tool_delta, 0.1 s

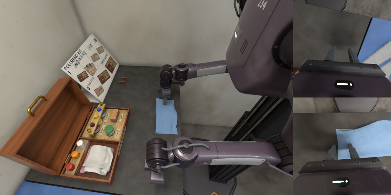R 80 674 586, -1 100 -4, -6 -4 -100, 41. L 10 626 159, 0 100 0, -6 0 -100, 41. Base. Camera 1508, -4 74 67, 100 5 0

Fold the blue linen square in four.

R499500502 L500500500 B500500500
